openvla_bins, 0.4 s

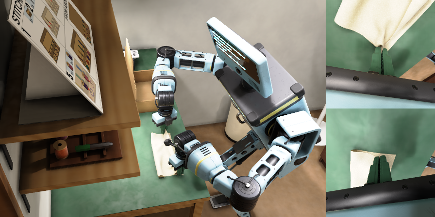R 4 109 1681, -3 74 67, 85 -33 41, 2. L 76 277 1513, -5 72 69, 80 -39 46, 2. Base. Camera 1255, 5 -73 -68

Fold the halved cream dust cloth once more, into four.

128 128 128 128 128 128 96 128 128 128 128 128 128 69 128 128 128
